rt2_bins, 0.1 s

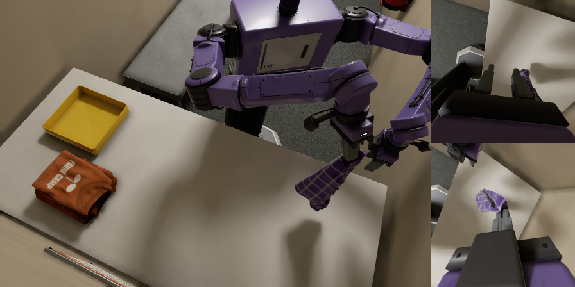R 560 -3 456, 34 25 -91, 93 2 36, 2. L 517 188 242, 0 0 -100, 84 -54 0, 39. Base. Camera 812 -414 1093, -47 12 -87, 21 98 2

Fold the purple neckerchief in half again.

0 124 124 122 128 129 129 241 128 128 124 128 128 128 150 128 128 128
